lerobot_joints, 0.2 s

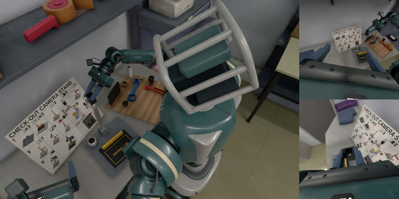R joints 69 16 -60 93 -95 64 -17, 475 112 347, 7 79 -61, 100 -10 -1, 29. L joints 121 127 -55 122 -50 91 -20, 209 432 538, 80 -34 -50, -46 -88 -14, 110. Torso joints 483. Base. Camera -97 400 1039, 39 -49 -78, -79 -62 -1
{"right_j1.pos": 69.3, "right_j2.pos": 16.5, "right_j3.pos": -59.9, "right_j4.pos": 93.5, "right_j5.pos": -94.9, "right_j6.pos": 63.8, "right_j7.pos": -17.1, "right_grip.pos": 27, "left_j1.pos": 120.6, "left_j2.pos": 126.9, "left_j3.pos": -55.4, "left_j4.pos": 122.5, "left_j5.pos": -50.4, "left_j6.pos": 90.8, "left_j7.pos": -20.0, "left_grip.pos": 100, "t1.pos": 483.0, "forward.pos": 0.0, "left.pos": 0.0, "turn_left.pos": 0.0}

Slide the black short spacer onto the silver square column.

{"right_j1.pos": 68.0, "right_j2.pos": 16.9, "right_j3.pos": -60.6, "right_j4.pos": 93.5, "right_j5.pos": -95.5, "right_j6.pos": 62.7, "right_j7.pos": -17.9, "right_grip.pos": 21, "left_j1.pos": 120.6, "left_j2.pos": 126.9, "left_j3.pos": -55.4, "left_j4.pos": 122.5, "left_j5.pos": -50.4, "left_j6.pos": 90.8, "left_j7.pos": -19.9, "left_grip.pos": 100, "t1.pos": 483.1, "forward.pos": -0.1, "left.pos": -0.1, "turn_left.pos": 0.0}
